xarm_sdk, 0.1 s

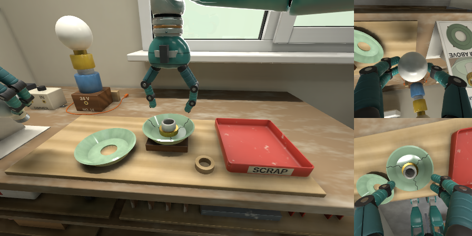R 526 86 130, 0 -1 -100, -2 -100 1, 74, tips 0 -47 146, 12 45 146, -12 45 146. L 407 403 163, 36 17 -92, -6 99 16, 51, tips 0 35 145, 12 -33 146, -12 -33 146. Base. Head 9 29. Camera 196 15 277, 86 14 -49, 16 -99 0
right.set_servo_cartesian([526.3, 86.4, 130.0, 179.6, 0.0, -1.3])
right.set_gripper_position(500)
right.move_thumb(0.0, -46.6, 145.9)
right.move_index(11.5, 44.7, 146.3)
right.move_middle(-11.5, 44.7, 146.3)
left.set_servo_cartesian([407.0, 403.5, 162.7, 170.1, 21.6, 179.7])
left.set_gripper_position(343)
left.move_thumb(0.0, 34.8, 145.4)
left.move_index(11.5, -33.4, 146.4)
left.move_middle(-11.5, -32.9, 146.2)
base.move(0.0, 0.0, 0.0)
head.move(9.5, 29.2)

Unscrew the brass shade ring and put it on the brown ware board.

right.set_servo_cartesian([528.1, 87.7, 121.0, 179.6, 0.0, -3.3])
right.set_gripper_position(470)
right.move_thumb(0.0, -42.6, 144.9)
right.move_index(11.5, 40.7, 146.2)
right.move_middle(-11.5, 40.7, 146.3)
left.set_servo_cartesian([406.7, 403.2, 162.8, 170.1, 21.6, 179.8])
left.set_gripper_position(244)
left.move_thumb(0.0, 17.1, 140.7)
left.move_index(11.5, -18.5, 143.5)
left.move_middle(-11.5, -18.9, 143.5)
base.move(-0.1, 0.0, 0.0)
head.move(9.6, 29.1)
